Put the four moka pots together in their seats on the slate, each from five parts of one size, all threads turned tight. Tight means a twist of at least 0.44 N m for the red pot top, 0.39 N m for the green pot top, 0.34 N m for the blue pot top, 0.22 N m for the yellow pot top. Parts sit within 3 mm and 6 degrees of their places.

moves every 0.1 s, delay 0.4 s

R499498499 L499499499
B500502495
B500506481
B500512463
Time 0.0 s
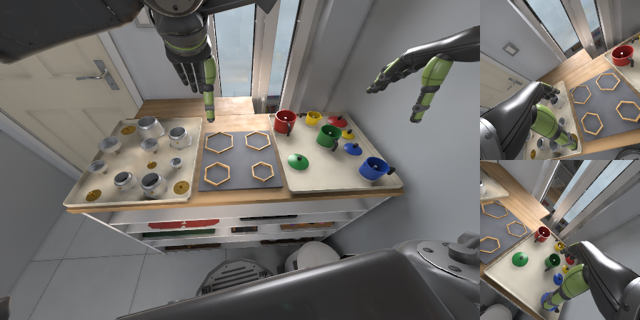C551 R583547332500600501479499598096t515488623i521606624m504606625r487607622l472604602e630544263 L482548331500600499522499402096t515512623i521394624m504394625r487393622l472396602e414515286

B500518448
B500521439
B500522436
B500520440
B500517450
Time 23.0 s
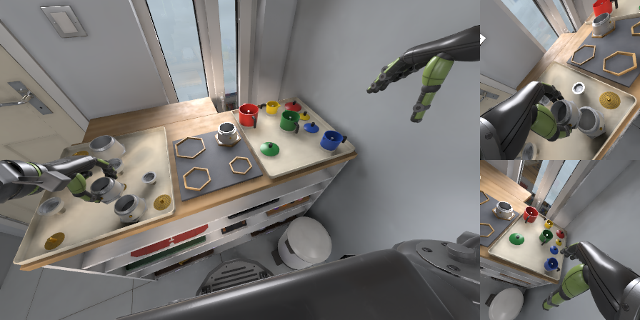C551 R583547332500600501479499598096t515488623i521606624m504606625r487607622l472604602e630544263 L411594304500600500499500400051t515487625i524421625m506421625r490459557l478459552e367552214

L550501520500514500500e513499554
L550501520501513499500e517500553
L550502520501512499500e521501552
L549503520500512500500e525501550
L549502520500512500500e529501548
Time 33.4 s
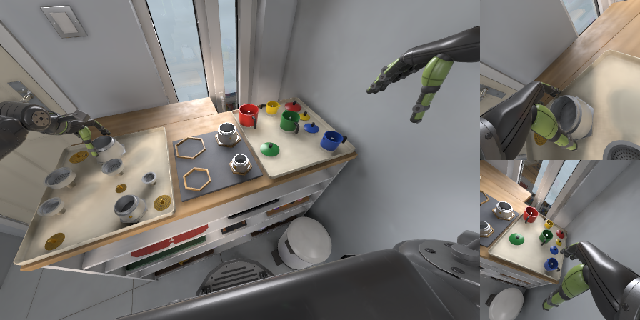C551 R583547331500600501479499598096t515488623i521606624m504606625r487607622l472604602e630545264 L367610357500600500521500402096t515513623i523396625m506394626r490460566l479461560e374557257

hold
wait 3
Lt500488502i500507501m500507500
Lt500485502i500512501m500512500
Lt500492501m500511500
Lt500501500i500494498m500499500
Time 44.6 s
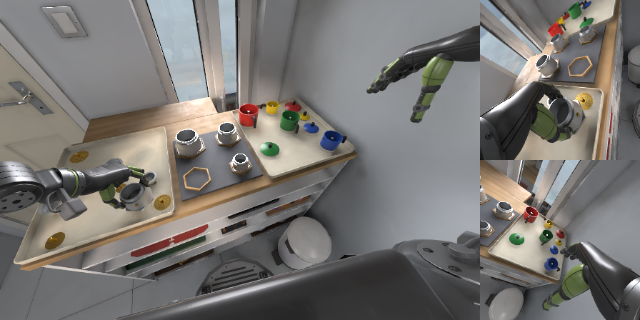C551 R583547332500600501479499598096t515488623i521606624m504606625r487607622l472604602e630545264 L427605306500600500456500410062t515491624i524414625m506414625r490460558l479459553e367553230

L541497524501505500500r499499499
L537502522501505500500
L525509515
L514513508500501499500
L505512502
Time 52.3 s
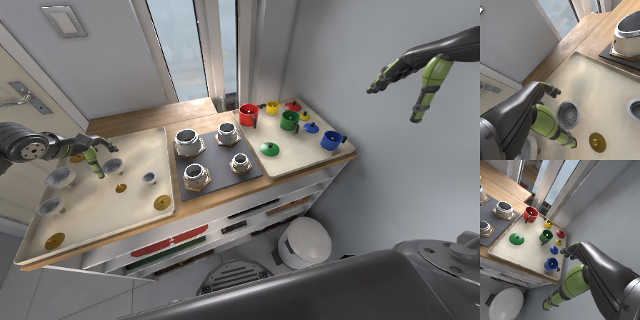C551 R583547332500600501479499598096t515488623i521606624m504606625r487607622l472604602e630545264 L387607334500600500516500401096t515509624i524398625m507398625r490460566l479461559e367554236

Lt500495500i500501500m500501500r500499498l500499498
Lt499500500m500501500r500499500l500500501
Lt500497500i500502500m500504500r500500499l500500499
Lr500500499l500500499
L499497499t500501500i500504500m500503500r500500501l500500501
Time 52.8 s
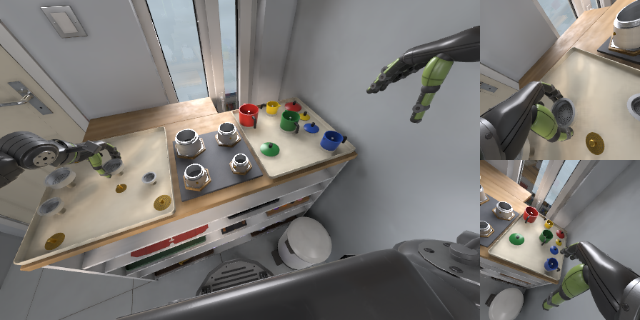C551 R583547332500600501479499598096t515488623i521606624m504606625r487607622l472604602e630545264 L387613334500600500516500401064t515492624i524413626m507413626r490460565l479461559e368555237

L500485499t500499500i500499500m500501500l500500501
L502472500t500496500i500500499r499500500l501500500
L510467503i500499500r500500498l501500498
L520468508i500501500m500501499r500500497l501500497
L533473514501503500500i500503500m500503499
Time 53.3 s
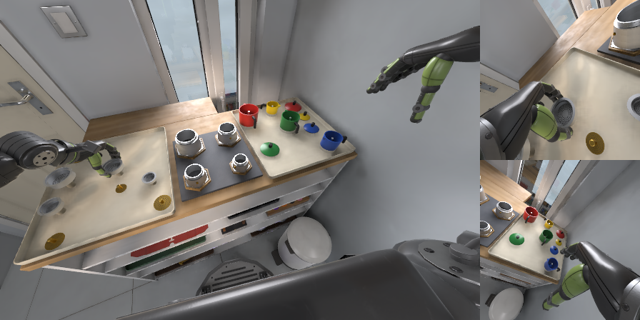C551 R583547332500600501479499598096t515488623i521606624m504606625r487607622l472604602e630545264 L387613333500600500516500401061t515492624i524415626m506416626r490460565l478461559e368555237

L543479519502506500500r500499498l500499498e507492528
L548485521503507500500t500497500e510493532
L549489521503506500500i500501500m500502500e512495534
L550491521503506499500
L549492521503505499500
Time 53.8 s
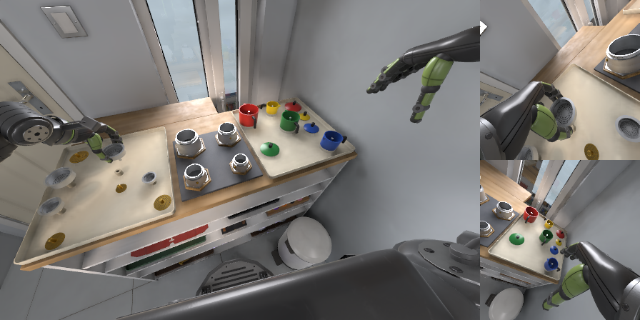C551 R583547332500600501479499598096t515488623i521606624m504606625r487607622l472604602e630545264 L398597339500600501513501401059t515490625i524414625m506416625r490460563l479461557e369552242

L549492521503505500500
L550492521503506500500e524496536
L549492521503505500500e525495535
L549492521503505500500e528496534
L549492521503505499500e531497533
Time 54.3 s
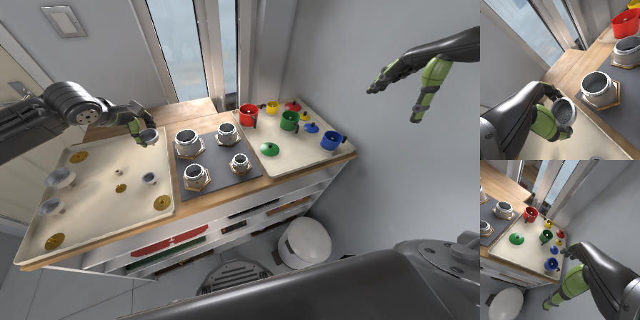C551 R583547332500600501479499598096t515488623i521606624m504606625r487607622l472604602e630545264 L424592351501600506502506400059t515490625i524415625m506417625r490459562l479460556e376550261

L549492521503506499500e533497531
L549492521503506500500e535497529
L549492521503506500500e537498527
L549495521504507499500e537500524
L547500521504507499500e538503521
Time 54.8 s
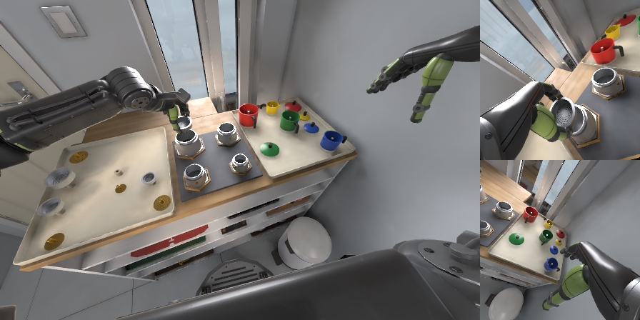C551 R583547331500600501479499598096t515488623i521606624m504606625r487607622l472604602e630545264 L451589364502599511492511401059t515490625i524415625m506417625r490459562l479460556e390548280

L540508518503505500500e535506518
L532516513
L518524507
L506529503
L499521500
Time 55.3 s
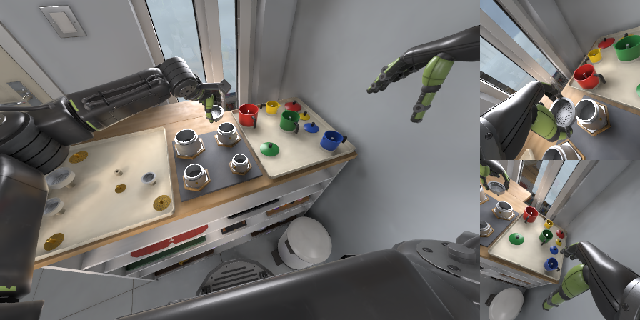C551 R583547331500600501479499598096t515488623i521606624m504606625r487607622l472604602e630545263 L478587376504599515480516403059t515490625i524415625m506417625r490459562l479460556e410547294

L499511499
L499504499
hold
L499499498
hold
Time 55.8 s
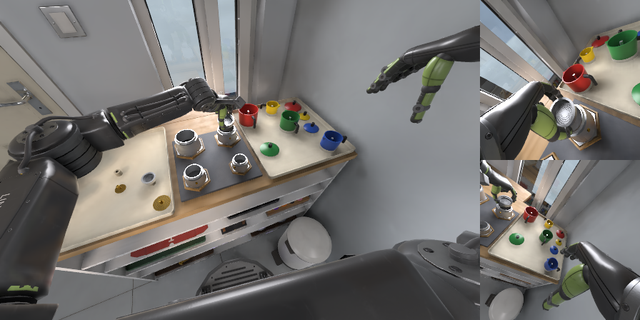C551 R583547331500600501479499598096t515488623i521606624m504606625r487607622l472604602e630545263 L485599380504599516479517404059t515490625i524415625m506417625r490459562l479460556e418554298

L499499499
hold
L499499499500500499500
L499501498499500497500
L498504498499500496500
L498503499499500497500
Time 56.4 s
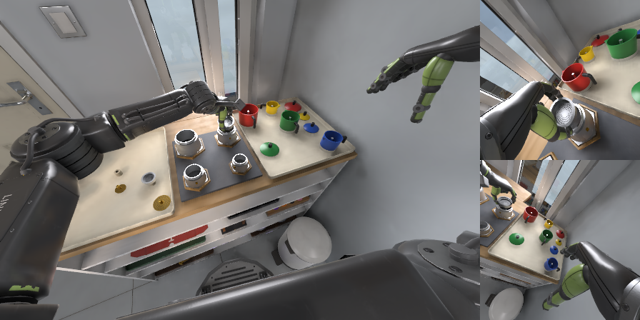C551 R583547331500600501479499598096t515488623i521606624m504606625r487607622l472604602e630545263 L485600380504599516479517404059t515490625i524415625m506417625r490459562l479460556e418555298

L498501499
hold
hold
hold
hold
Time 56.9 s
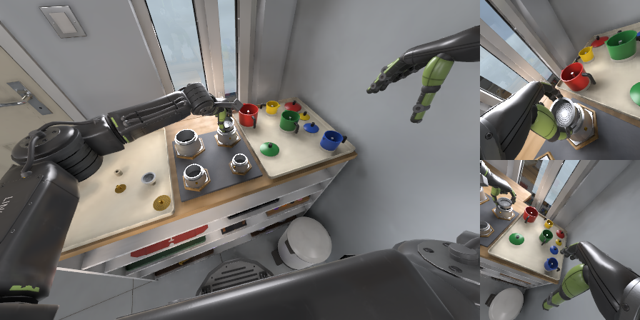C551 R583547331500600501479499598096t515488623i521606624m504606625r487607622l472604602e630545263 L485602379509599515480516403059t515490625i524415625m506417625r490459562l479460556e417557297

hold
L498499498
hold
hold
hold
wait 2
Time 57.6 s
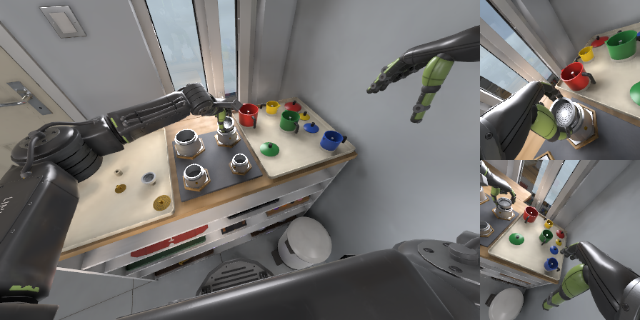C551 R583547331500600501479499598096t515488623i521606624m504606625r487607622l472604602e630545263 L484602379509599515480516403059t515490625i524415625m506417625r490459562l479460556e417557297

hold
L500501499
L501502499
L501502499
L499501498
L498501497
L498500496
L499500498497500501500
L500501501493500502500e511493504
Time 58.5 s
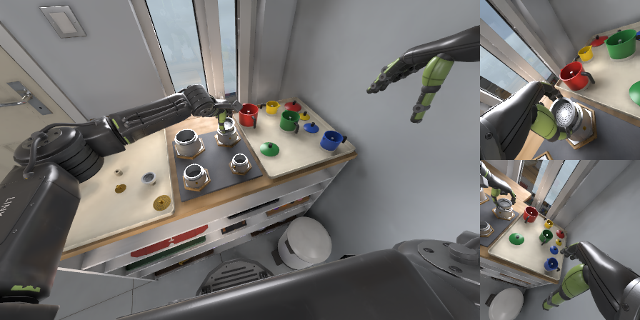C551 R583547331500600501479499598096t515488623i521606624m504606625r487607622l472604602e630545263 L485603379509599515480516403059t515490625i524415625m506417625r490459562l479460556e417557297

L500501502492500502500
L500501502492500502500
L500500501494500501500
L501499501496500500500
L499500500498500500500
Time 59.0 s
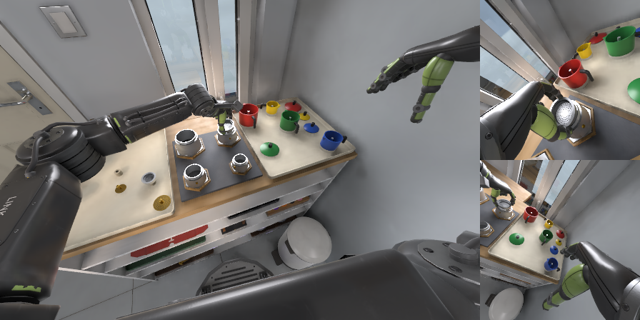C551 R583547331500600501479499598096t515488623i521606624m504606625r487607622l472604602e630545263 L485604379507599510480511403059t515489625i524415625m506417625r490459562l479460556e419556298

hold
hold
hold
L499500499t500498500m500501500
L499502499t500499500i500501500m500501500
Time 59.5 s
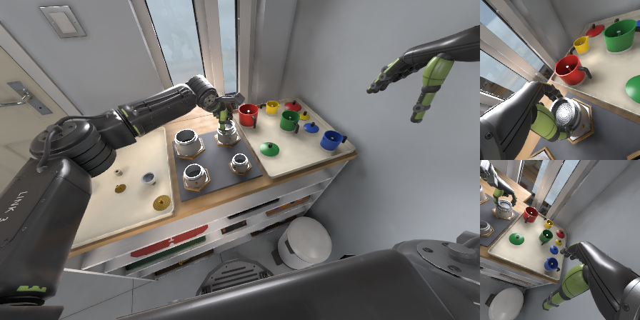C551 R583547331500600501479499598096t515488623i521606624m504606625r487607622l472604602e630545263 L485605380506600499480500402059t515489625i524415625m506417625r490459562l479460556e424555300

L499503499t500502500i500498500m500498500
L499503499t500503500i500497500m500497500
L499504499t500502500
L500504499
Li500501500
L499499498t500499500i500501500
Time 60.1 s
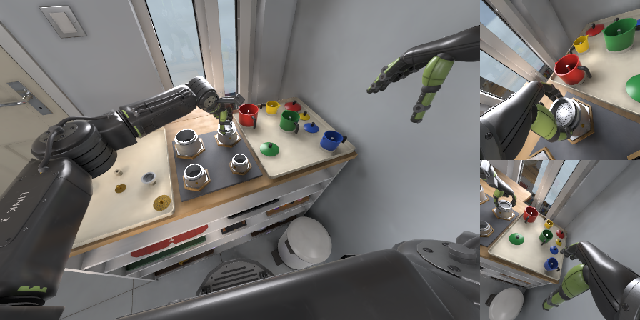C551 R583547331500600501479499598096t515488623i521606624m504606625r487607622l472604602e630545263 L485606380506600500480501402062t515491624i524414625m506415625r490459562l479460556e424556300

hold
hold
Lm500501500
Lt500505500i500495500m500494500r500500501l500500501
L499498499500499500500t500507500m500493500r500500502l500500502
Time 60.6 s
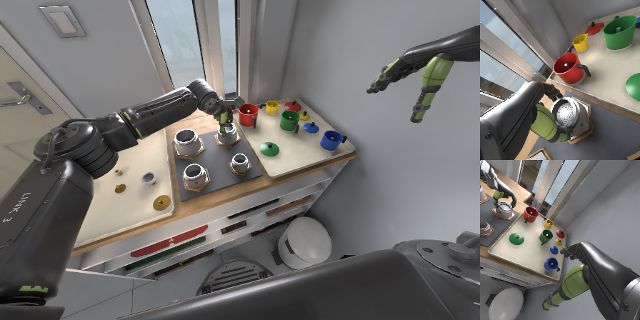C551 R583547331500600501479499598096t515488623i521606624m504606625r487607622l472604602e630545263 L485608380506600499480501402065t515493624i524412625m506413625r490459562l479460556e424557299

Lt500507500
L500496499500499500500t500503500m500498500r500500502l500500502
L500494498r500500502
L499485498
L496478496r500501501l500501501
L490476490r500501501
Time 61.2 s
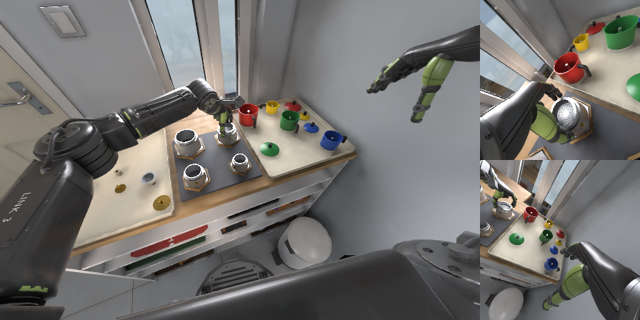C551 R583547331500600501479499598096t515488623i521606624m504606625r487607622l472604602e630545263 L485608380505600499481500402077t515499624i524408625m506407625r490459564l478460558e424557300

L482479484e478486493
L471486475500499501500
L464492468500498501500l501500500
L460498465
L460501466499499501500
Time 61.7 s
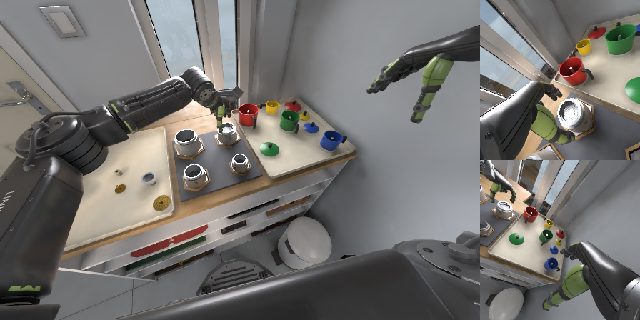C551 R583547331500600501479499598096t515488623i521606624m504606625r487607622l472604602e630545263 L482599377505600499481501402078t515500624i524407625m506407625r490460566l478461559e421553299

L460504465499498501500
L461504465499498501500e463499470
L460504465
L461503466500499501500
L460504465500498501500
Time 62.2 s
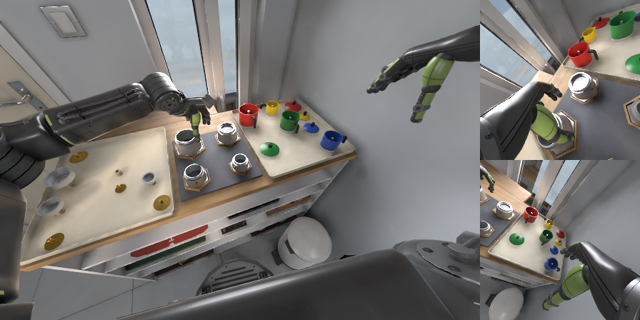C551 R583547331500600501479499598096t515488623i521606624m504606625r487607622l472604602e630545263 L463597361503600500484501401078t515500624i524407625m506407625r490460566l479461559e400550288

L460504465
L460505465499498501500
L461506466e477499456
L464510469500499501500
L468515473500499501500
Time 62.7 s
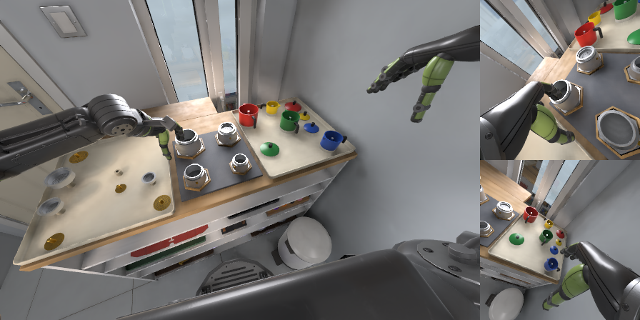C551 R583547331500600501479499598096t515488623i521606624m504606625r487607622l472604602e630545264 L442599342502600501487501401078t515500624i524407625m506407625r490460566l479461559e381551269

L477520481
L486522488
L494516495
L498507499
hold
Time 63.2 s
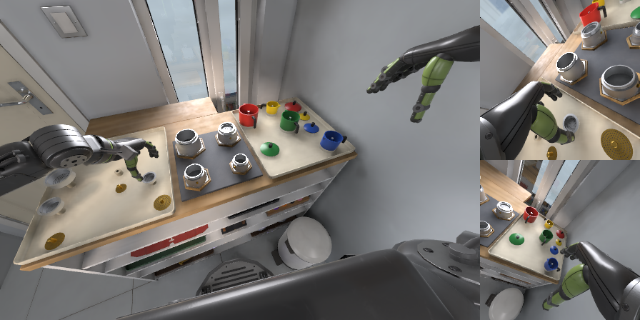C551 R583547332500600501479499598096t515488623i521606624m504606625r487607622l472604602e630545264 L423605326500600500490500401078t515500624i524407625m506407625r490460566l479461559e370553246

hold
L500499499
hold
hold
hold
hold
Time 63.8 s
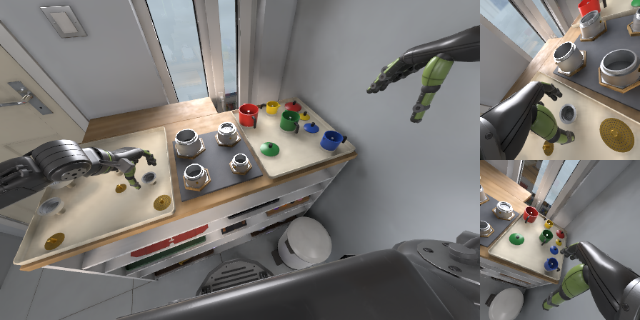C551 R583547332500600501479499598096t515488623i521606624m504606625r487607622l472604602e630545264 L421611324500600500490500401078t515500624i524407625m506407625r490460566l479461559e368555241

L501500500
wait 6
L500506499t500489500i500513500m500512500
L500512500
L500511500t500489500i500512500m500512500
L500508499t500490500i500510500m500512500
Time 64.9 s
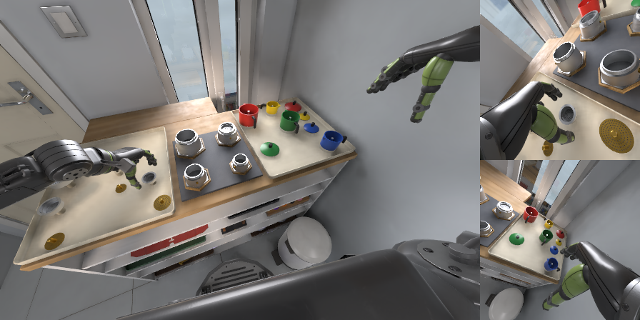C551 R583547332500600501479499598096t515488623i521606624m504606625r487607622l472604602e630545264 L421611324500600500490500401078t515500624i524407625m506407625r490460566l479461559e368555241

L499504499t500490500i500505500m500505500
L499501499500499500500t500492500i500505500m500505500
Lt501500500i499502500
Lr500500498l500500498
Lt501498499i499505499m500504499r500500497
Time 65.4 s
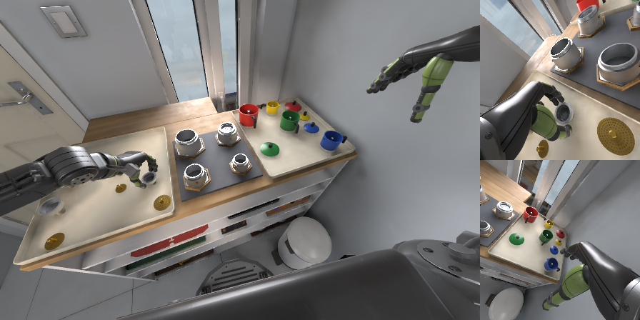C551 R583547332500600501479499598096t515488623i521606624m504606625r487607622l472604602e630545264 L421616324500600500489500401046t515485625i524424625m506424625r490460566l479461559e369557242

Lt500496499i500504499l500500498
Li500502500r500499498l500499498
L500497500r500499498
L500486500
L501474499t499496500
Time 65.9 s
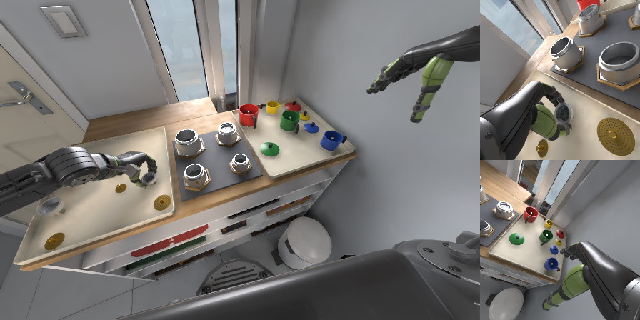C551 R583547332500600501479499598096t515488623i521606624m504606625r487607622l472604602e630545264 L421616324500600500490500400042t515484624i523427625m506427625r490460564l479461558e369557242

L508469500i500502500
L517471502500501500500m500502500e503489514
L530474506501503501500i500503500e508489527
L542479508501504502500e513491538
Re500497497 L548485509501505503500e518493544
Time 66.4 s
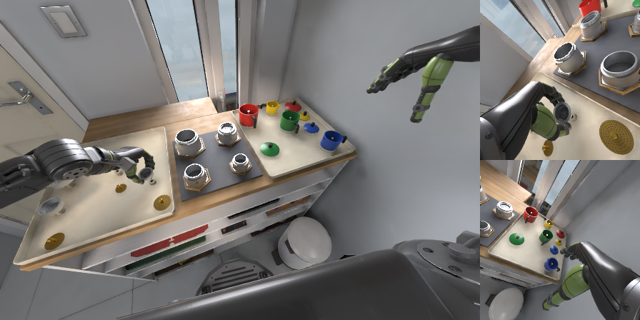C551 R583547332500600501479499598096t515488623i521606624m504606625r487607622l472604602e630545264 L422609324500600500491500400040t515483624i523427625m506428625r490459562l479460556e369556242

L550489509501506503500e523493546
L550491509501506503500
L551492509502505503500
L550493509502505502500
L550494509502505502500
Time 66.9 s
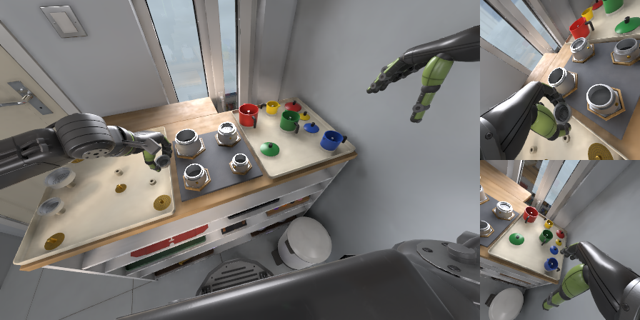C551 R583547332500600501479499598096t515488623i521606624m504606625r487607622l472604602e630544263 L442598329497600502484501401040t514483624i524428626m506428625r490459562l479460556e374551257

L550493509502505502500e540491536
L551493509502505503500e543490533
L550496509502507503500e545493530
L549500509502508503500e545497525
L543505508502505502500
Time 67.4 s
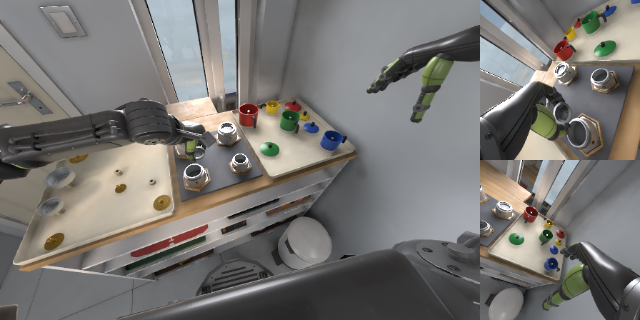C551 R583547332500600501479499598096t515488623i521606624m504606625r487607622l472604602e630544263 L469594335492600505474503403040t514483624i524428626m506428625r490459562l479460556e391548281

L535512506
L521519503
L510523501
L503518500
L500510499
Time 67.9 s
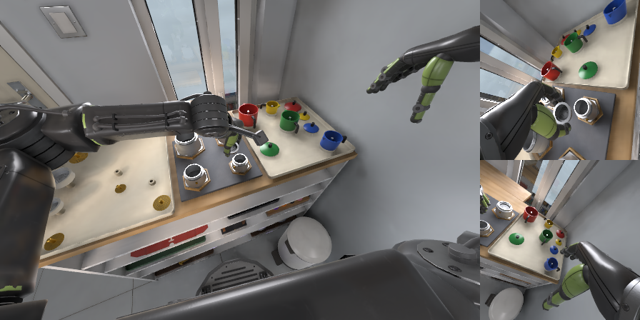C551 R583547331500600501479499598096t515488623i521606624m504606625r487607622l472604602e630545263 L495595340488599508464503407040t514483624i524428626m506428625r490459562l479460556e414545296

L499503499t501496500
L499501499
hold
hold
hold
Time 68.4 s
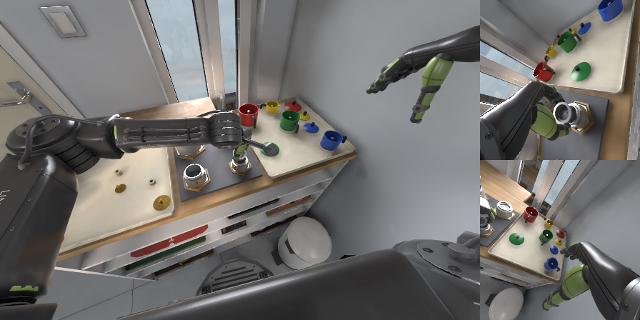C551 R583547331500600501479499598096t515488623i521606624m504606625r487607622l472604602e630545263 L499604341488599509464504407040t514483624i524428626m506428625r490459562l479460556e420551298

hold
hold
L499498498
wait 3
L499501500497499503500
L500502500495499505500
L502502501494499506500
L501502501495499506500
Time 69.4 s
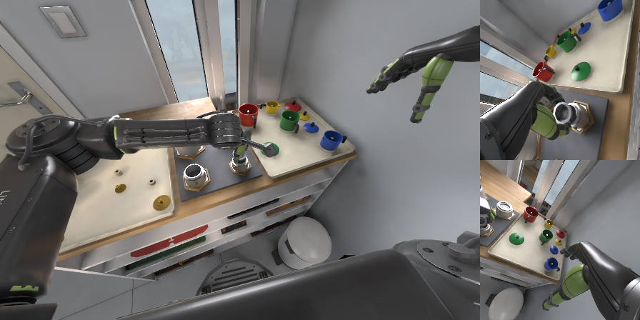C551 R583547331500600501479499598096t515488623i521606624m504606625r487607622l472604602e630545263 L499604341488599509464504407040t515483625i524428626m506428625r490459562l479460556e420552298

L500501500497499504500e510494502
hold
L499499498
hold
hold
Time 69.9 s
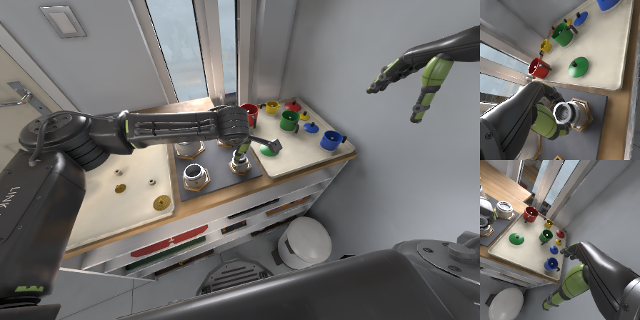C551 R583547331500600501479499598096t515488623i521606624m504606625r487607622l472604602e630545263 L500606342480598500466493406040t515483625i524428626m506428625r490459562l479460556e425550300

hold
L500502499
L500504499
L500504499
L501502498
hold
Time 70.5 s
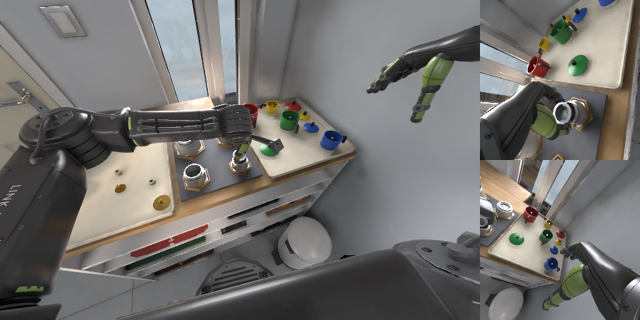C551 R583547331500600501479499598096t515488623i521606624m504606625r487607622l472604602e630544263 L499606342479598499467492406040t515483625i524428626m506428625r490459562l479460556e426549300

L501500498
L499500499498500497500
L498500499496500494500
L497501500496500492500
L496502500496500493500
